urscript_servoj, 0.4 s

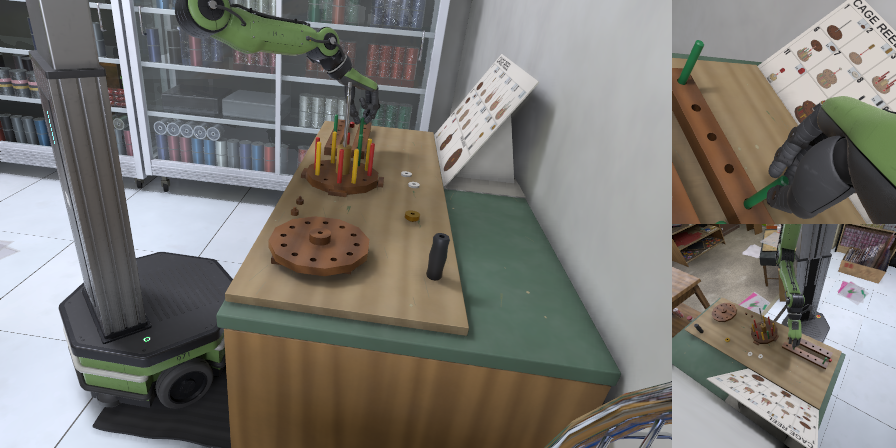R joints 2 16 80 -42 17, 510 -317 843, 8 -11 -99, 97 -23 11, 8, tips 15 36 125, 23 58 126, 6 59 125, -10 40 66. Torso joints 872. Base. Camera -275 -1229 1169, 55 69 -48, 80 -59 7
servoj([0.0380, 0.2867, 1.4007, -0.7310, 0.3032])
rq_move(234)
set_thumb([0.015, 0.036, 0.125])
set_index([0.023, 0.058, 0.126])
set_middle([0.006, 0.059, 0.125])
set_ring([-0.010, 0.040, 0.066])
set_torso([0.872])
set_base([0.000, 0.000, 0.0000])

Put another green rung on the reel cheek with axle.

rq_move(255)
set_thumb([0.015, 0.040, 0.124])
set_index([0.024, 0.055, 0.125])
set_middle([0.007, 0.056, 0.124])
set_ring([-0.009, 0.040, 0.066])
set_base([0.000, 0.000, 0.0001])
